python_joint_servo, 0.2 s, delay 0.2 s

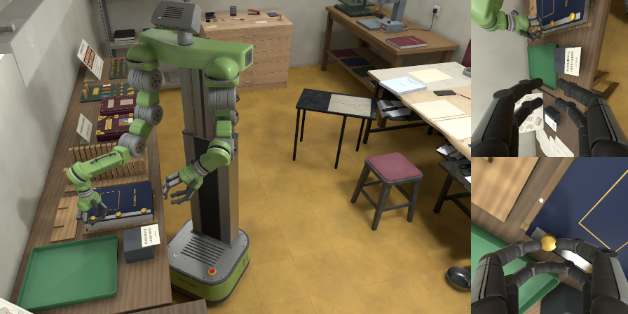R joints -1 5 40 61 52 -133 -118, 547 -181 48, 1 5 -100, -98 20 0, 18, tips 18 -18 130, 18 16 131, -18 6 127, -18 -5 127. L joints 26 -36 81 84 102 -137 -1, 471 185 278, 46 -59 -67, -41 52 -75, 20, tips 18 18 147, 18 -18 146, -18 -18 146, -18 18 147. Torso joints 757. Base. Camera 1285 895 1208, -72 -38 -58, -46 89 -1
right.servo_j([-0.010, 0.091, 0.697, 1.059, 0.906, -2.323, -2.061])
right.gripper.move(0.018)
right.move_thumb(0.018, -0.018, 0.130)
right.move_index(0.018, 0.016, 0.131)
right.move_middle(-0.018, 0.006, 0.127)
right.move_ring(-0.018, -0.005, 0.127)
left.servo_j([0.457, -0.628, 1.419, 1.461, 1.779, -2.396, -0.015])
left.gripper.move(0.020)
left.move_thumb(0.018, 0.018, 0.147)
left.move_index(0.018, -0.018, 0.146)
left.move_middle(-0.018, -0.018, 0.146)
left.move_ring(-0.018, 0.018, 0.147)
torso.move(0.757)
base.move(0.000, 0.000, 0.000)

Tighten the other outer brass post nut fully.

right.servo_j([0.000, 0.064, 0.798, 0.947, 0.799, -2.197, -1.232])
right.gripper.move(0.003)
right.move_thumb(0.018, -0.003, 0.122)
right.move_index(0.018, -0.008, 0.116)
right.move_middle(-0.018, -0.008, 0.119)
right.move_ring(-0.018, 0.009, 0.118)
left.servo_j([0.456, -0.628, 1.419, 1.461, 1.778, -2.396, -0.014])
left.move_index(0.018, -0.018, 0.147)
left.move_middle(-0.018, -0.018, 0.147)
